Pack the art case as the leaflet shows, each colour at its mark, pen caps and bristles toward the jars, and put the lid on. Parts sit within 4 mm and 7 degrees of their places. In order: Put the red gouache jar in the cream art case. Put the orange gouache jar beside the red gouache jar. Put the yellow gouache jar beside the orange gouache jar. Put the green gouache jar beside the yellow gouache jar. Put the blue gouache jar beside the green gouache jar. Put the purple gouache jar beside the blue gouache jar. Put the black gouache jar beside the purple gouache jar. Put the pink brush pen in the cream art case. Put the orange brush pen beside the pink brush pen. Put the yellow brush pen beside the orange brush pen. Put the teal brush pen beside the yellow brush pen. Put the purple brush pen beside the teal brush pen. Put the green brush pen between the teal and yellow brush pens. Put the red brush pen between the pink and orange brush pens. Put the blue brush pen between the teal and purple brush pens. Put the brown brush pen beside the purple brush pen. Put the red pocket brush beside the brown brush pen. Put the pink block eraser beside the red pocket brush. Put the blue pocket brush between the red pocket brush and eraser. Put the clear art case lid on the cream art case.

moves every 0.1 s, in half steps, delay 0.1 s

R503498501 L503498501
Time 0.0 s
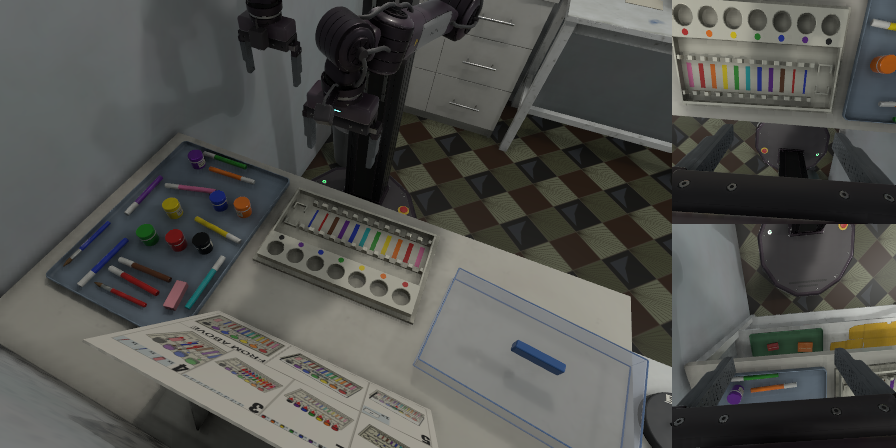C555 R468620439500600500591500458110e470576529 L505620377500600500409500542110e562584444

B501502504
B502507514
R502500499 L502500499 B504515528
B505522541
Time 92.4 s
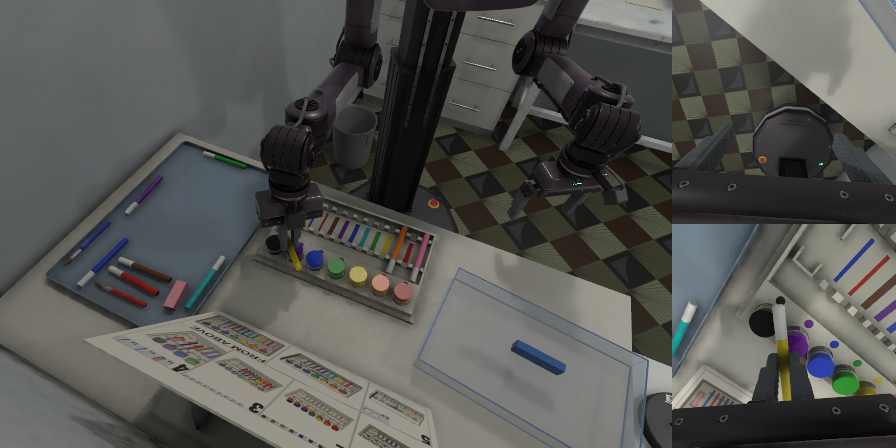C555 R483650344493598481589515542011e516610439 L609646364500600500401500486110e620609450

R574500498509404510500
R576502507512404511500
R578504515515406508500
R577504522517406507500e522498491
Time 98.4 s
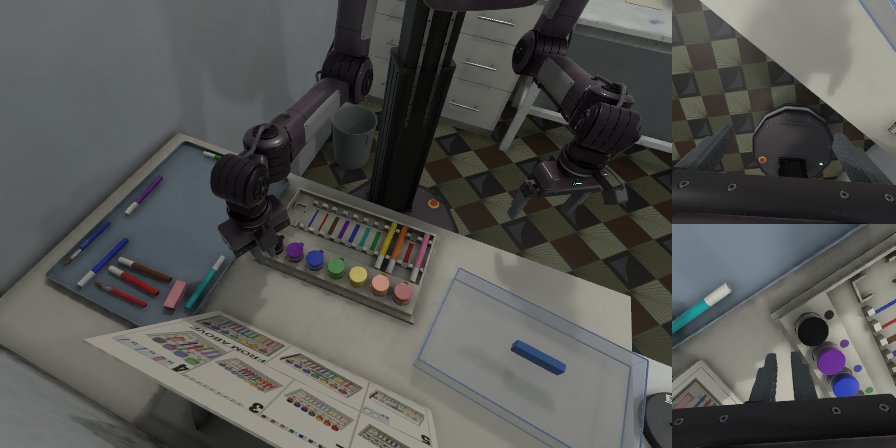C555 R467653339504600499583498556015e508606420 L608646364500600500401500486110e620609451

R409498482502592490500
R413500481503588489500
R430504485503572492500
R447504489503554494500
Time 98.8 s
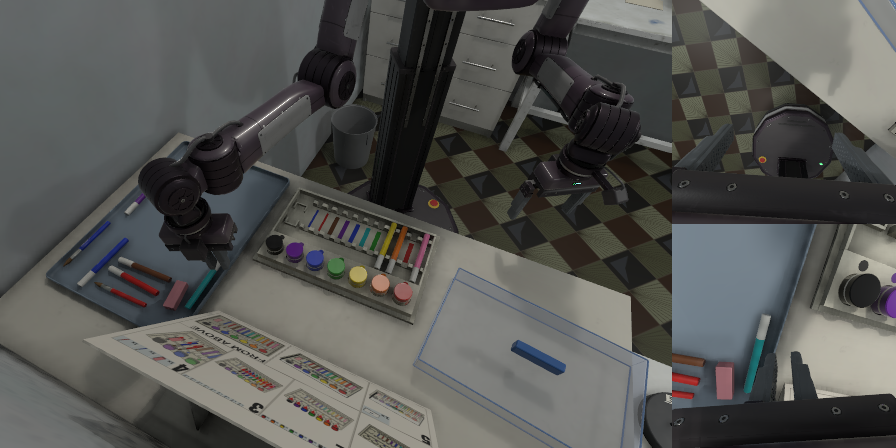C555 R446653335511599496599489488015e498599407 L608646364500600500401500486110e620609451

R469506496502532496500
R486504499501516499500
hold
R500498503
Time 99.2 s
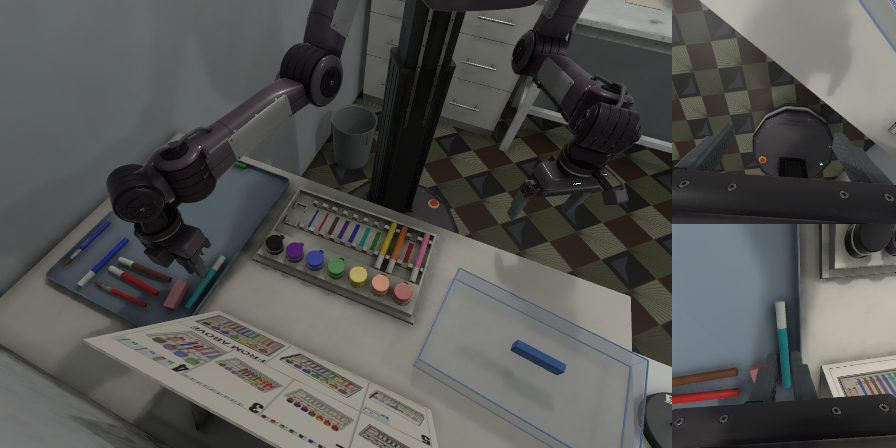C555 R438655333513599495591486460015e492593402 L608646364500600500401500486110e620609451

hold
hold
R503502503
R504510502
R506520500
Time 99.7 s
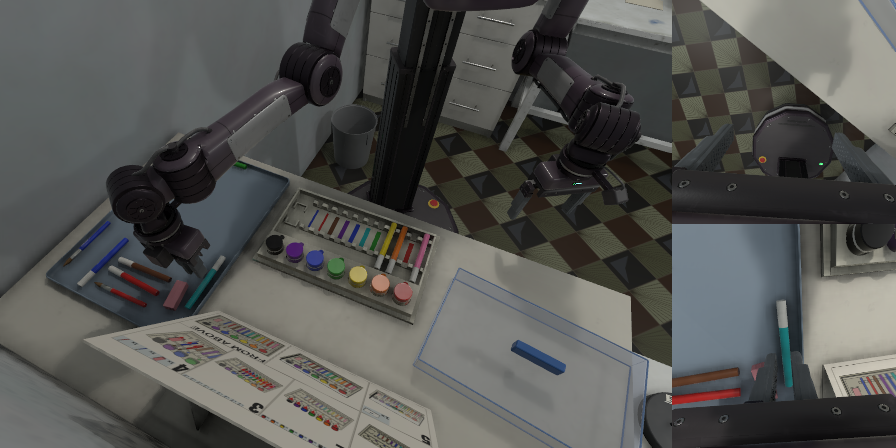C555 R437656333513599495591486460015e492593402 L609646364500600500401500486110e620609451

R507526499
R507530499
R506530500
R504522502
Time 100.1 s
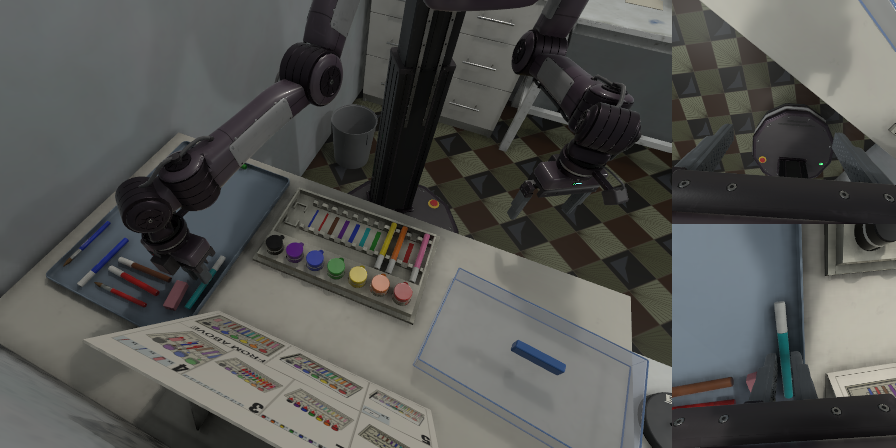C555 R439662332513599495591486460015e492592401 L609646364500600500401500486110e620609451

R504512502499502501485
hold
R504500504500500500500
hold
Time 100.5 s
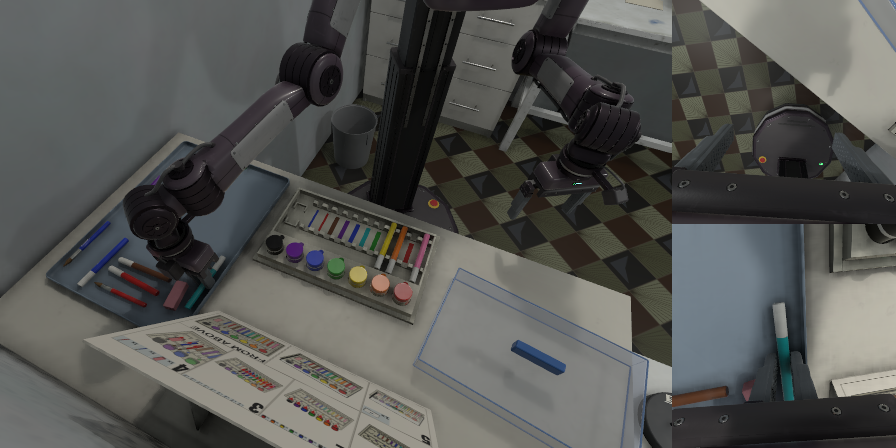C555 R439666332512599494590486460015e492592400 L609646364500600500401500486110e620609451

hold
hold
R503498503
R503492503
R503484503
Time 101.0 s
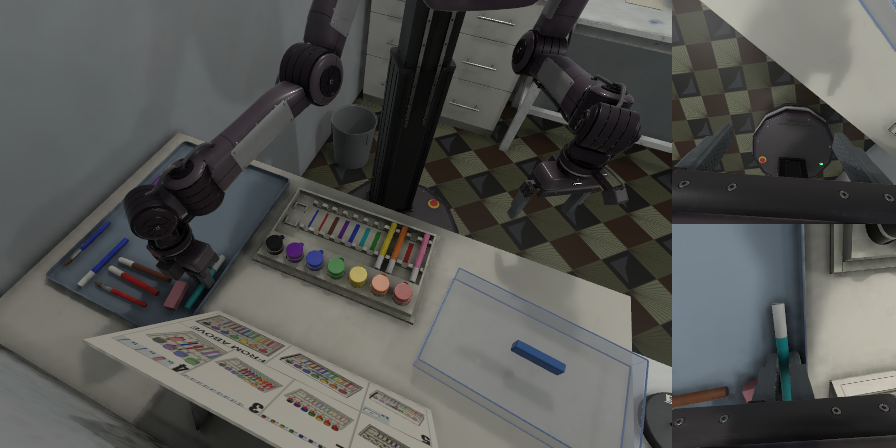C555 R439666332512599494591486460011e492592400 L609646364500600500401500486110e620609451

R503468503
R504456504
R514452512497500506500
R527454524495498510500
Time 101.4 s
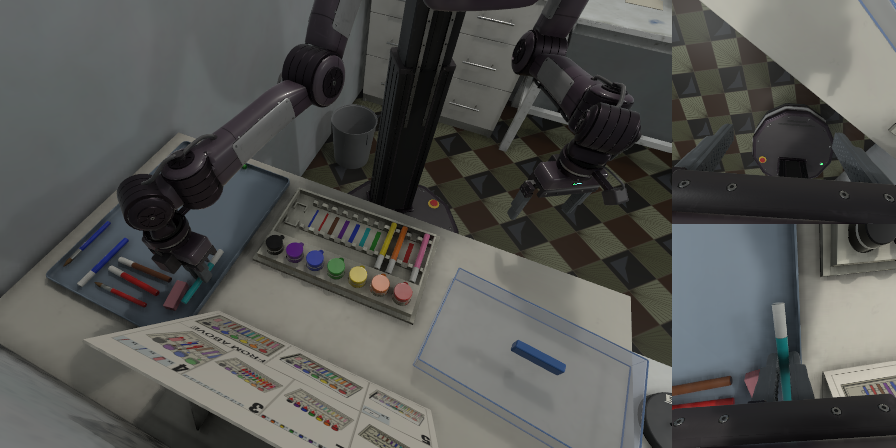C555 R439658333512599494591487460011e493594402 L609646364500600500401500486110e620609451

R548464538491490517500
R565472549486478523500
R578482554487456528500
R581490548493434528500
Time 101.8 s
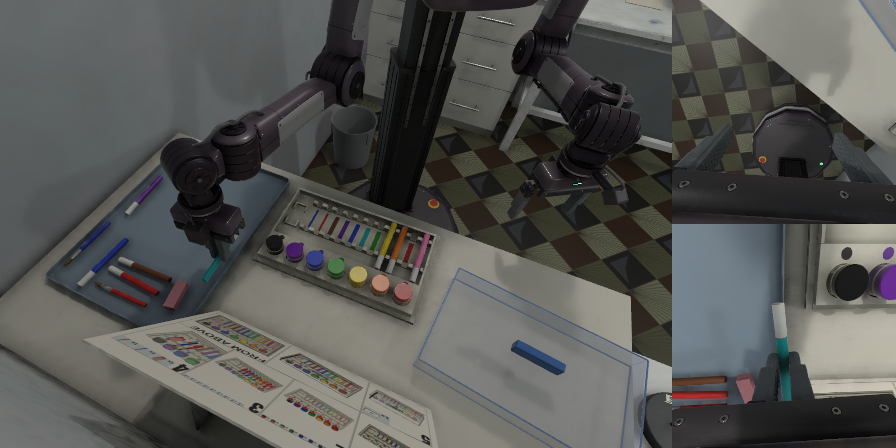C555 R451651341498599486596498472011e504605417 L609646364500600500401500486110e620609451

R579496537500416524500
R574498528505404520500
R569502516509400516500
R567502509511398512500
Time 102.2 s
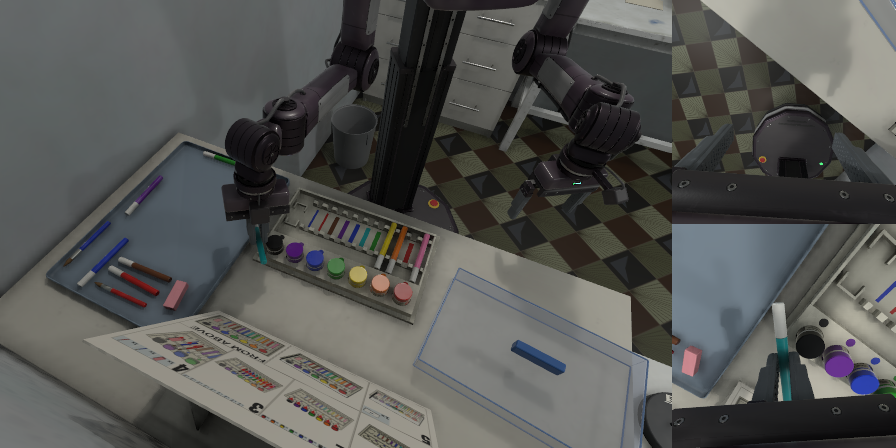C555 R467650348491598483592515537011e513610436 L609646364500600500401500486110e620609451

R569502505514398509500
R573504504517400507500
R579504507518400505500
R583504509517400501500e515500492
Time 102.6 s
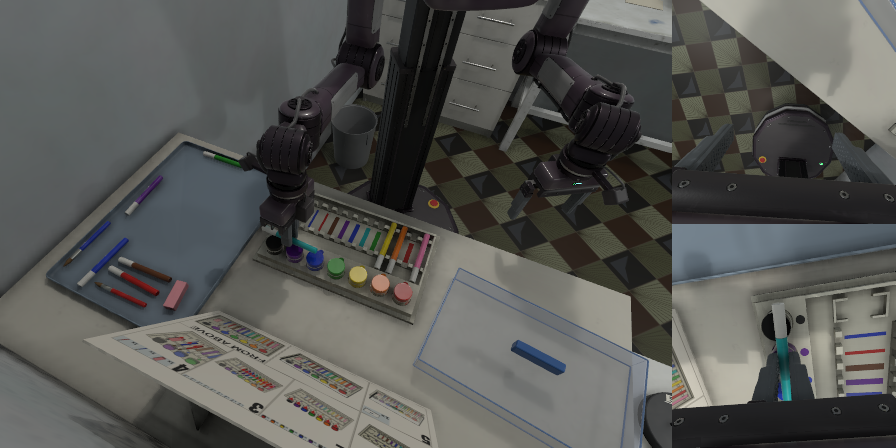C555 R483652349496599489537512592011e517610439 L609646364500600500401500486110e620609450

R584504510514400501500e519500494
R584502513511398501500e524500494
R587500519508396500500
R584500524506400500500
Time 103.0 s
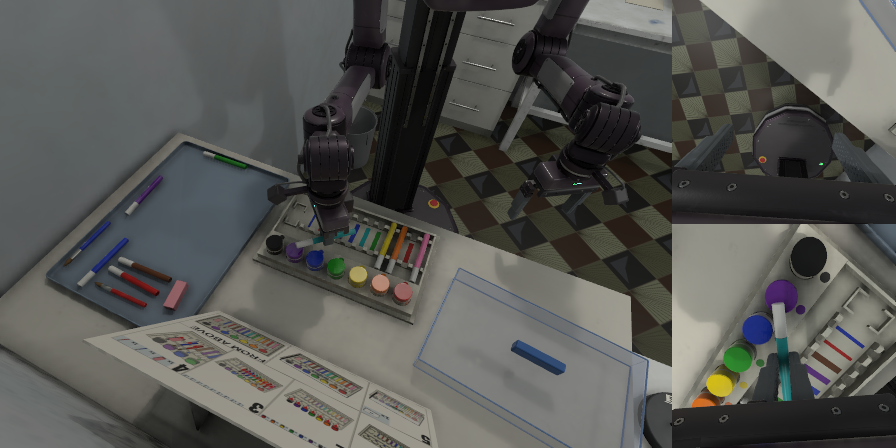C555 R502653351499600498460501592011e521610438 L609646364500600500401500486110e620609450

R575500529503410500500
R562500530501424499500
R544500525501446499500
R526498517501466499500e504498513
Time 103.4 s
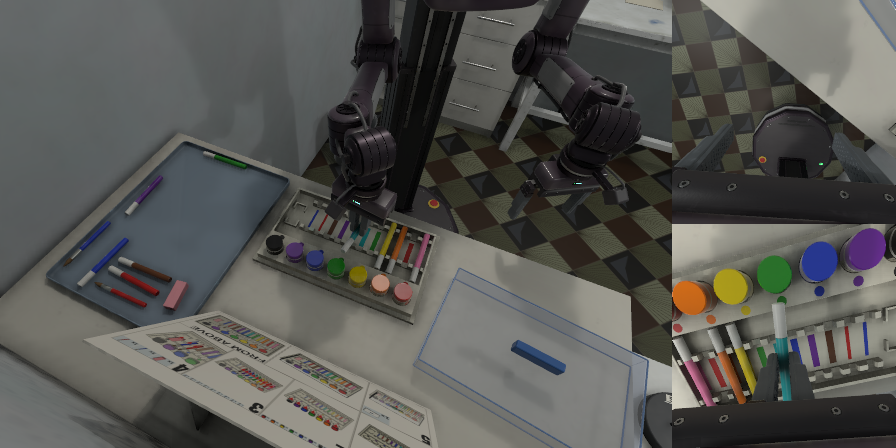C555 R517653357500600500413500549011e527609442 L609646364500600500401500486110e620609451

R512498508500484497500
hold
hold
hold
R501502501496500504500
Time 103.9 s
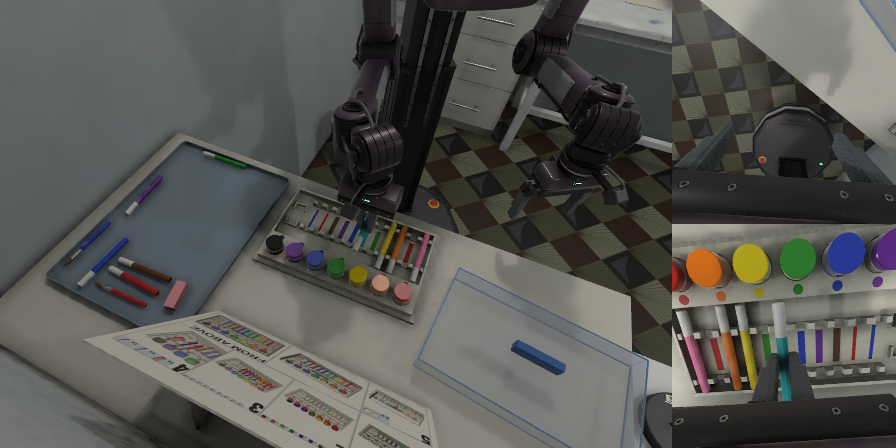C555 R519653358501600500408501540011e528609444 L609646364500600500401500486110e620609450

R501508501491500505500
R500514503490500504500
R500520503490500504500
R501524501493500504500
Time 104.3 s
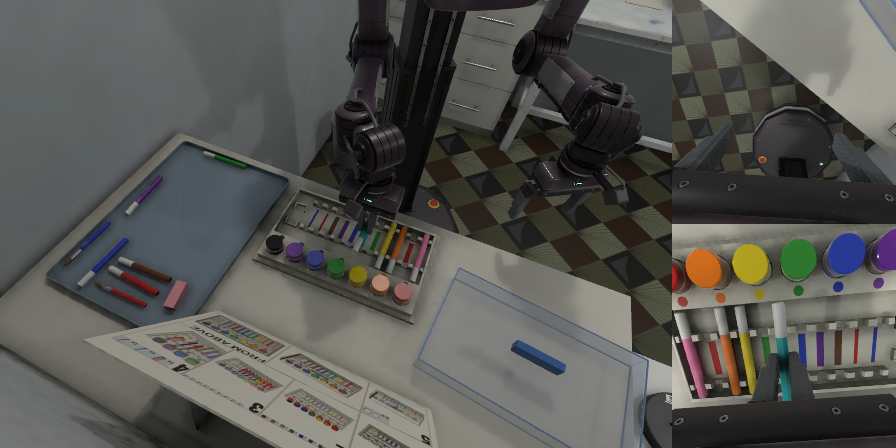C555 R519655358498600495408500540011e523609448 L609646364500600500401500486110e620609451

R503524503494500503500
R503522506497500500500
R503516506501500499500
R501512504506500497500
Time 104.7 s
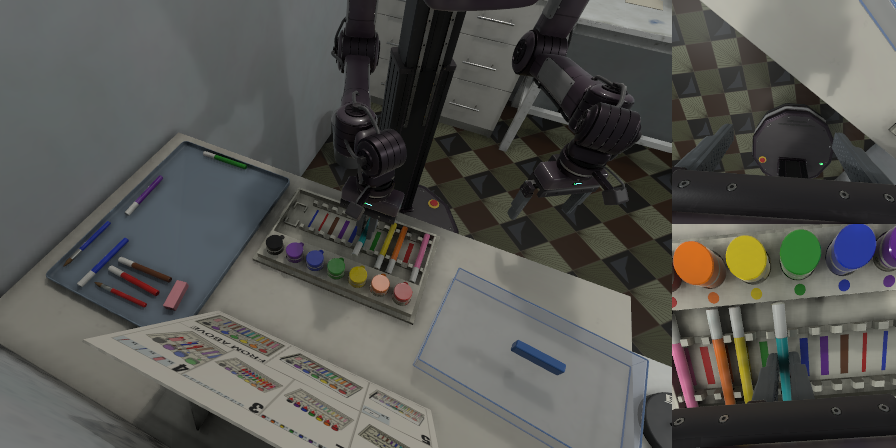C555 R520660358496600491408500540011e516609450 L609646364500600500401500486110e620609450

R500510503507500496500
R501506501507500496500
R501504501509500498500
R501504501506500497500
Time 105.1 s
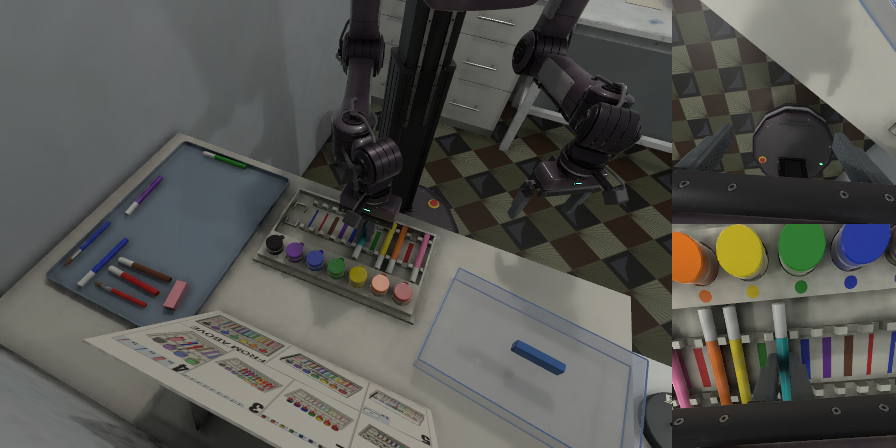C555 R520663359499600496408500540011e519610448 L609646364500600500401500486110e620609450

R500502500503500497514
R500500500501500499503
hold
R501492501
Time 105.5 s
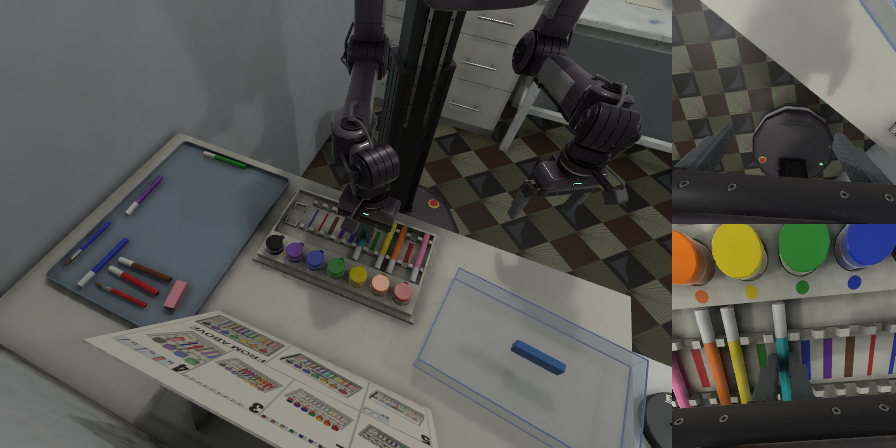C555 R520664359500600500408500539016e522610446 L609646364500600500401500486110e620609450

R500484503
R500474503
R500466500500502500500
R492464497500514500500
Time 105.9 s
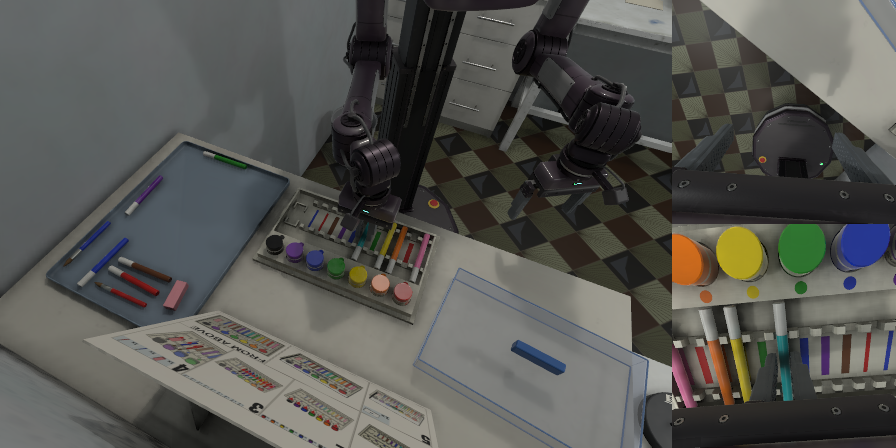C555 R519661359500600500408500540014e524610446 L609646364500600500401500486110e620609451

R478466493500530500507
R457474485500552500500
R442484477500574500500
R428492476499590501500
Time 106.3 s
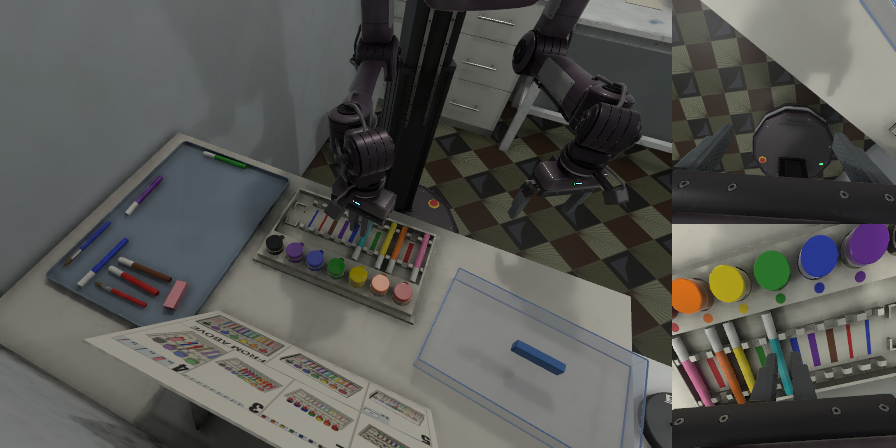C555 R514654356500600500420500560014e526609443 L609646364500600500401500486110e620609451

R418494477496598501500
R412494483493602501500
R411494488487602501500
R412494495484602501500
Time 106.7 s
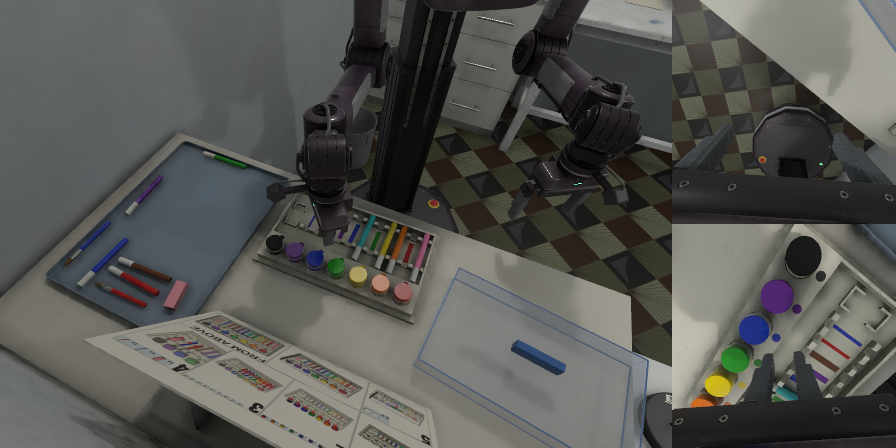C555 R496652351499600497481503598021e521610439 L609646364500600500401500486110e620609451

R411492502485602498500
R410492508485602498500
R413494514485600498500
R417494524486600494500
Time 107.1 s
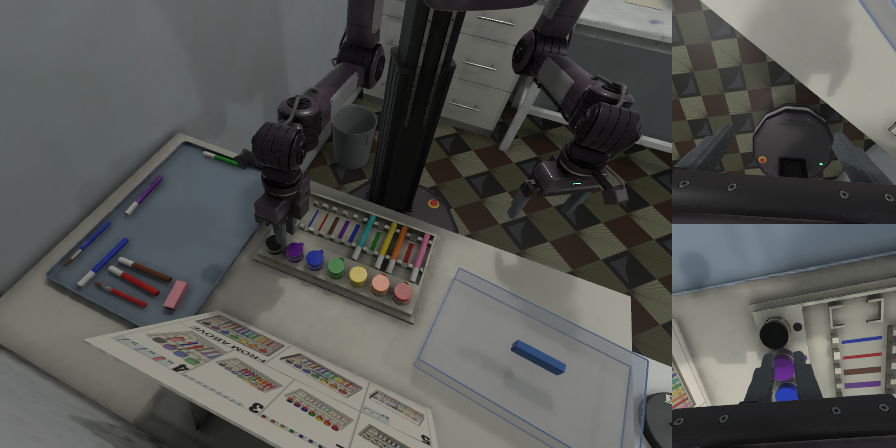C555 R476651351495599488557513581021e516610440 L609646364500600500401500486110e620609451

R420494531486600491500
R426496534488600492500
R430498539489602491500
R431498540489602488500
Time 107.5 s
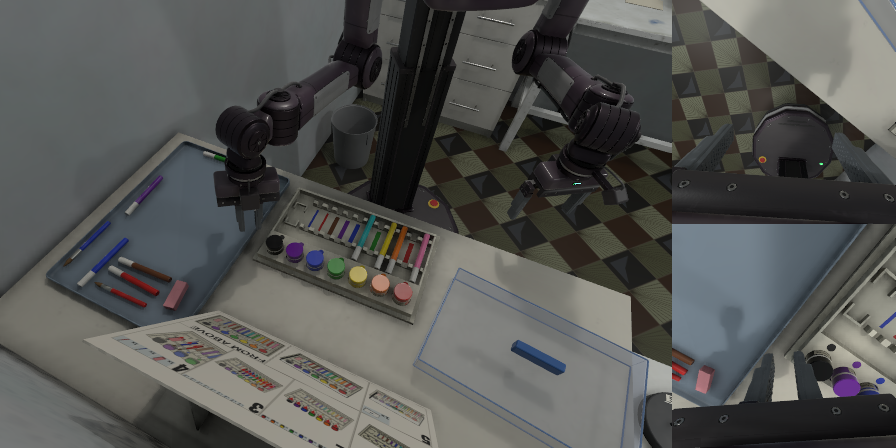C555 R458651357489598484598513517021e515610440 L609646364500600500401500486110e620609451

R433496539491600487500
R430498533491600487500
R426498529489602488500
R428498527491600490500
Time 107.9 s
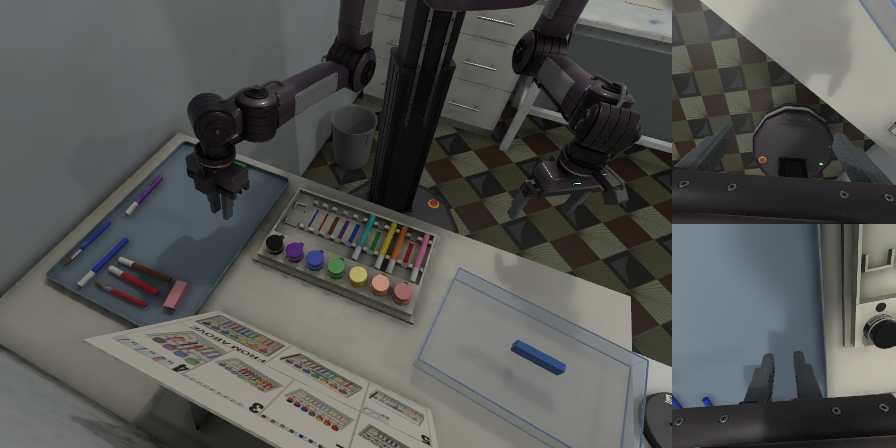C555 R442651365487598485581502441021e511609436 L609646364500600500401500486110e620609450

R429498526492600488500
R428498525491600487500e447484453
R429500526489600488500e449478449
R436500528492602488500
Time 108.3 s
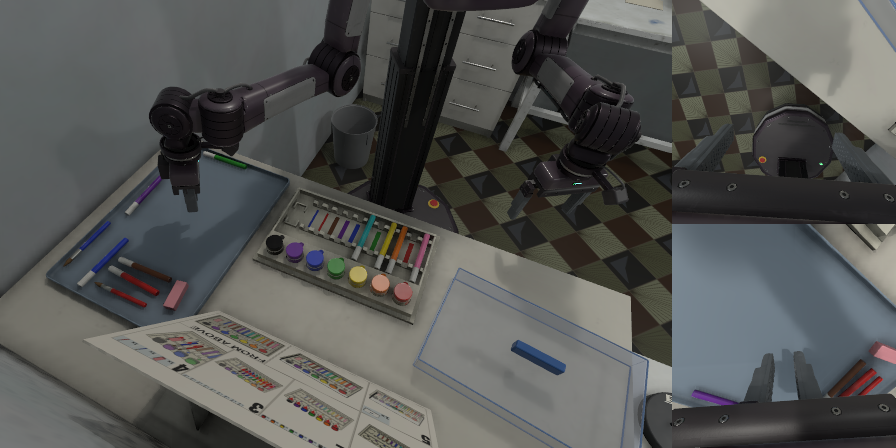C555 R426651370487598489516491402021e501607428 L609646364500600500401500486110e620609450

R442500531495602486500
R446502533498600483500
R450504534501600483500
R450502534501602486500e442458466
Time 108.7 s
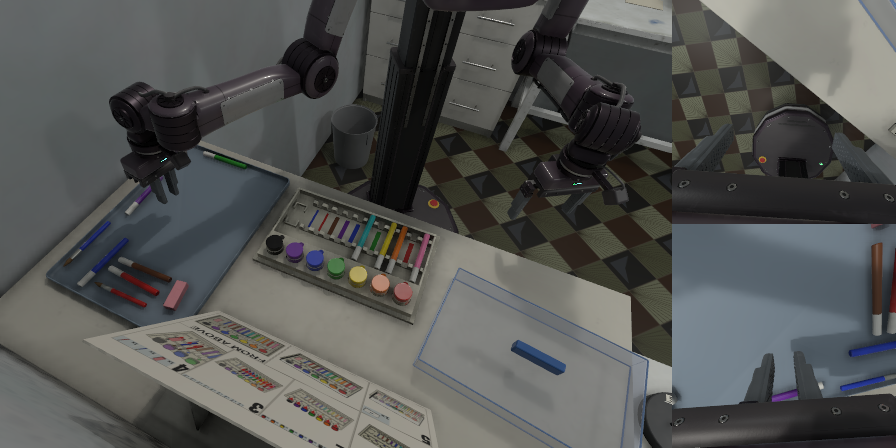C555 R412652377491599494441490420021e489601419 L609646364500600500401500486110e619609451

R449500530502602487500e448456469
R443500527502600490500e448446460
R441502524502596496500
R451504517501582499500
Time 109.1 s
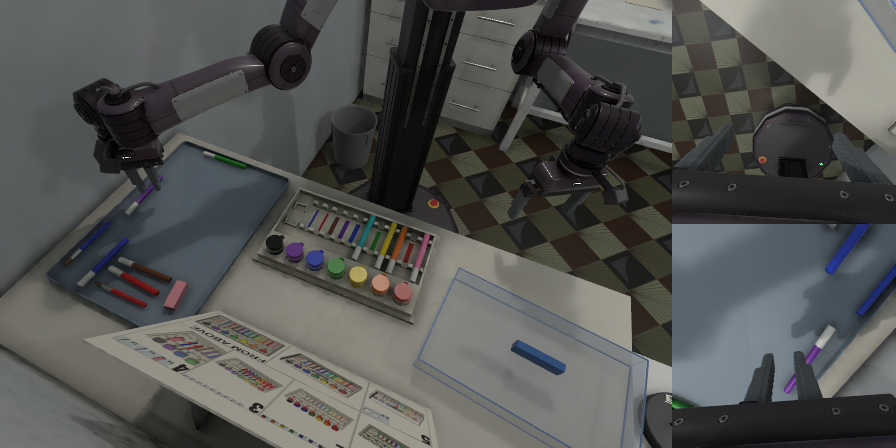C555 R400653383499600499401499486021e476590412 L608645364500600500401500486110e619609451

R463506512500564500500
R475506509500540500500
R488504505501520501500
R498502504501508501500
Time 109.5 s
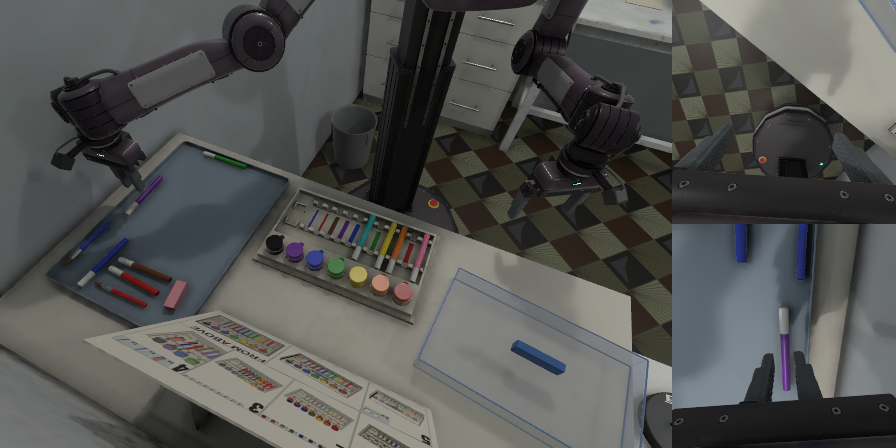C555 R391655386501600500406501535021e467579406 L608646364500600500401500486110e619609451

hold
hold
hold
hold
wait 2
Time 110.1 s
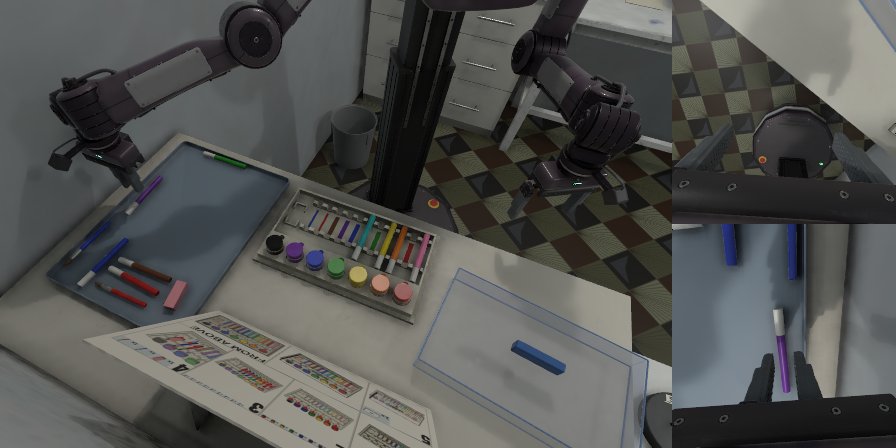C555 R390656386500600501408500538021e467578406 L608646364500600500401500486110e620609451

R504496504
hold
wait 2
R504498504
R505502506
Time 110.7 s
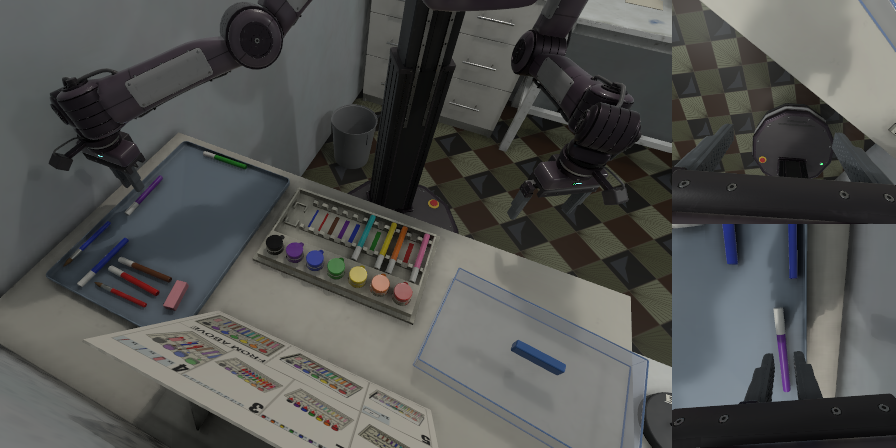C555 R391655386500600501408500538021e467579406 L609646364500600500401500486110e619609451

R508508509499500501500
R507514510
R508522509
R507528507
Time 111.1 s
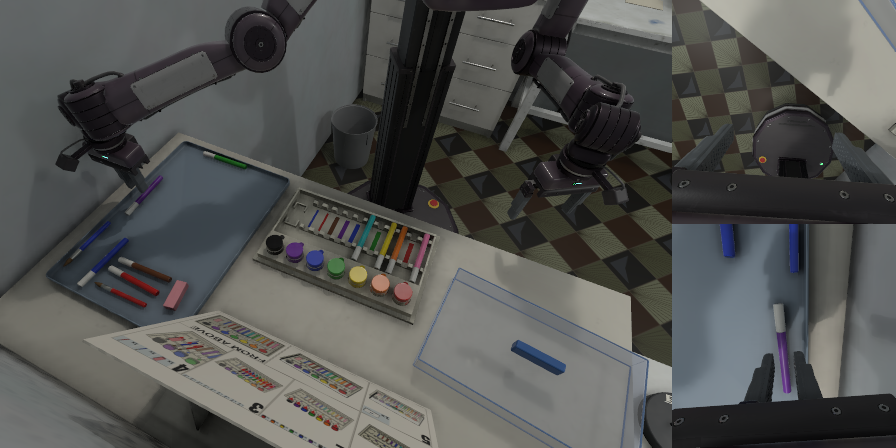C555 R391658388500600500408500538021e468580407 L609646364500600500401500486110e619609451

R504528504
R503524503
R501514501
R501508501500500500479
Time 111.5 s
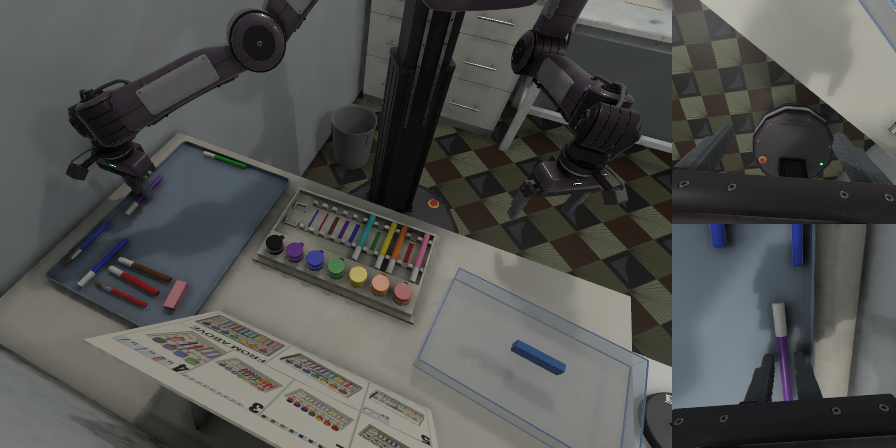C555 R392665388500600500408500538021e468581407 L608646364500600500401500486110e619609451

hold
R504498502
hold
hold
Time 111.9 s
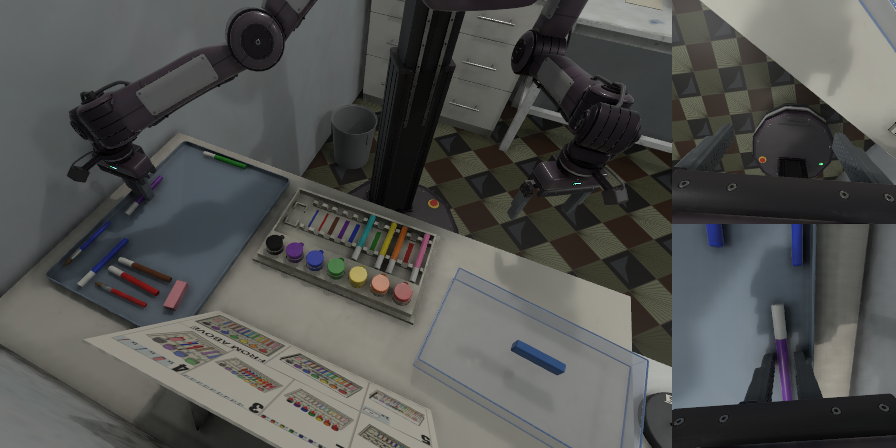C555 R392666388500600500408500538021e468580408 L608646364500600500401500486110e619609451

R503498503
hold
hold
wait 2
Re489484494
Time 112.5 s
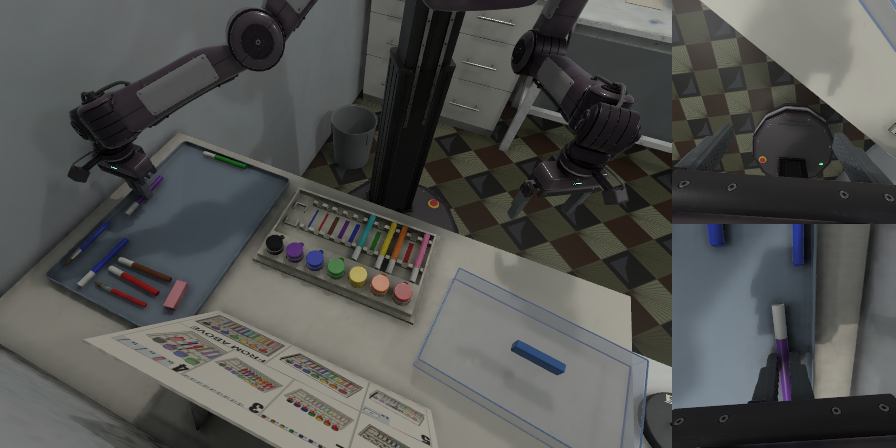C555 R392666388500600500408500538011e468581408 L609646364500600500401500486110e619609451

R503496503e486478491
R503490503e492486494
R503480503
R503468503
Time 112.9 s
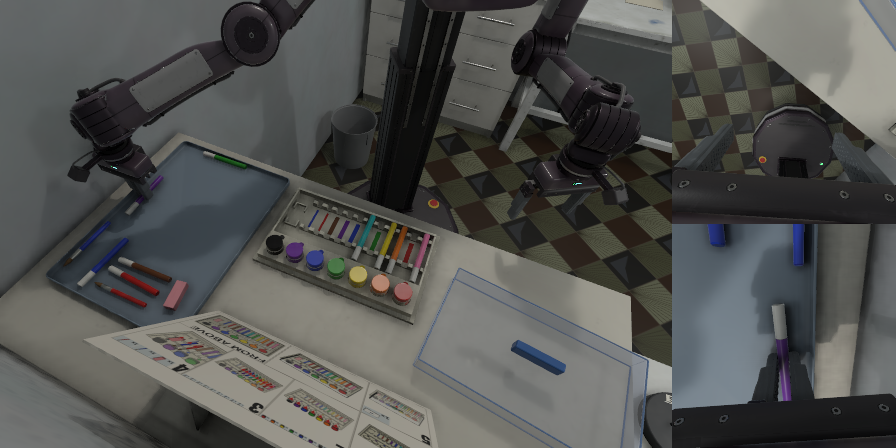C555 R392665388500600500408500538011e467578406 L608646364500600500401500486110e619609451

R504458502500496500500
R511454501500486500500
R520458498500472500500
R533470495499450501500e529534509
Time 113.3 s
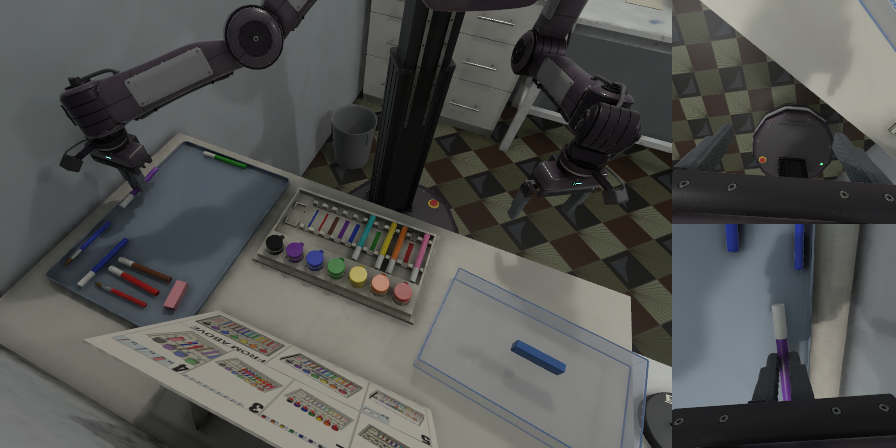C555 R393657388499600500406499534011e468579405 L609646364500600500401500486110e619609451

R541480492500428503500e541562536
R552488486500412506500e549578563
R556494482500402506500e552570566
R554496479500398508500e554554551
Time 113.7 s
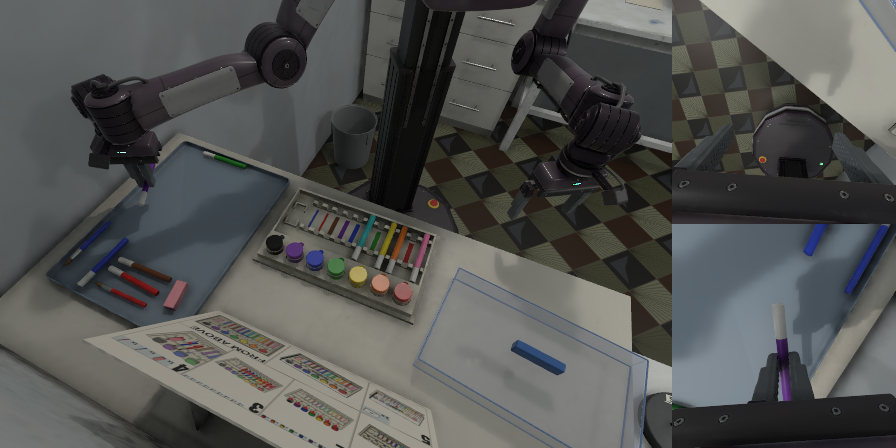C555 R401652385496600499402496483011e477592412 L609646364500600500401500486110e619609451

R548494476498400513500
R545494473499400514500
R544494474502400517500
R549494477503402516500
